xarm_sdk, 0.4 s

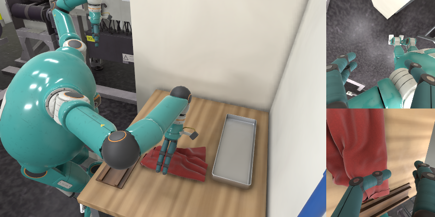R 385 -399 916, -24 -33 -91, -53 -74 41, 50, tips 0 12 131, 12 80 144, -12 80 144. L 197 328 1101, -10 -1 -99, -1 -100 1, 106, tips 0 62 145, 12 -61 146, -12 -61 146. Base. Camera 208 -950 1583, 21 77 -60, 97 -26 1
right.set_servo_cartesian([385.1, -399.0, 916.0, 155.9, 0.4, -35.8])
right.set_gripper_position(340)
right.move_thumb(0.0, 12.2, 131.1)
right.move_index(11.5, 79.7, 144.3)
right.move_middle(-11.5, 79.6, 144.2)
left.set_servo_cartesian([197.4, 327.7, 1101.3, 179.4, 5.8, -0.5])
left.set_gripper_position(718)
left.move_thumb(0.0, 62.2, 145.3)
left.move_index(11.5, -61.5, 146.1)
left.move_middle(-11.5, -61.3, 146.3)
base.move(0.0, 0.0, 0.0)

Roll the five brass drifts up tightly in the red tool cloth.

right.set_servo_cartesian([367.3, -423.5, 927.3, 155.8, 0.4, -35.9])
right.set_gripper_position(326)
right.move_thumb(0.0, 13.7, 129.2)
right.move_index(11.5, 79.6, 144.4)
right.move_middle(-11.5, 79.2, 144.0)
left.set_servo_cartesian([197.1, 327.5, 1101.0, 179.4, 5.7, -0.5])
left.set_gripper_position(721)
left.move_thumb(0.0, 62.9, 145.1)
left.move_index(11.5, -60.9, 146.5)
left.move_middle(-11.5, -61.3, 146.2)
base.move(0.0, 0.1, 0.0)
